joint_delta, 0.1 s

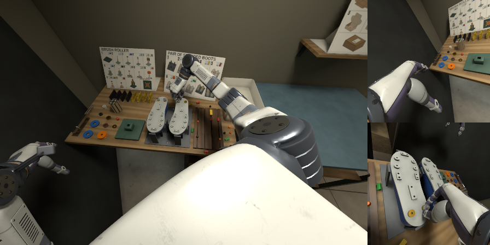R joints 44 42 -23 61 83 -99 -89, 564 -379 131, 0 0 -100, 0 100 0, 4, tips 14 32 125, 16 58 126, 6 44 73, -10 40 65, -21 39 59. L joints 19 18 -10 135 12 -102 28, 497 199 252, 18 -9 -98, -98 -8 -18, 96, tips 15 12 123, 21 -106 124, 4 -106 125, -13 -107 122, -28 -104 102. Torso joints 819. Base. Head -40 54. Camera 107 -45 672, 45 -37 -81, -64 -77 0

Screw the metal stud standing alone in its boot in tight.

R372542581659464665796496t502515495i502486495m500500498r500500497l501500497 L501500500499500500500500 B500500500
